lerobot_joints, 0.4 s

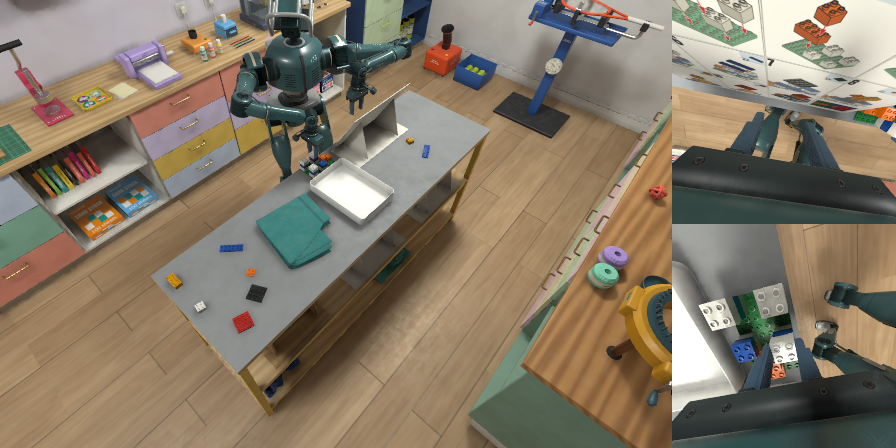R joints 99 24 -111 107 -87 71 -33, 405 -60 870, 0 1 -100, -92 -40 -1, 30. L joints 109 64 -99 139 102 -89 98, 294 216 972, 0 0 -100, 41 -91 0, 54. Torso joints 357. Base. Camera 1717 -495 2114, -56 24 -80, 38 92 1
{"right_j1.pos": 99.4, "right_j2.pos": 24.4, "right_j3.pos": -110.7, "right_j4.pos": 107.0, "right_j5.pos": -86.5, "right_j6.pos": 70.7, "right_j7.pos": -33.2, "right_grip.pos": 28, "left_j1.pos": 109.1, "left_j2.pos": 64.3, "left_j3.pos": -98.6, "left_j4.pos": 139.3, "left_j5.pos": 102.0, "left_j6.pos": -89.4, "left_j7.pos": 98.4, "left_grip.pos": 49, "t1.pos": 356.8, "forward.pos": 0.0, "left.pos": 0.0, "turn_left.pos": 0.0}

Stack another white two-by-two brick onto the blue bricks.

{"right_j1.pos": 99.6, "right_j2.pos": 24.5, "right_j3.pos": -110.4, "right_j4.pos": 107.1, "right_j5.pos": -86.1, "right_j6.pos": 71.1, "right_j7.pos": -33.3, "right_grip.pos": 20, "left_j1.pos": 109.2, "left_j2.pos": 64.2, "left_j3.pos": -98.6, "left_j4.pos": 139.3, "left_j5.pos": 102.1, "left_j6.pos": -89.4, "left_j7.pos": 98.4, "left_grip.pos": 49, "t1.pos": 356.9, "forward.pos": -0.1, "left.pos": -0.1, "turn_left.pos": 0.0}
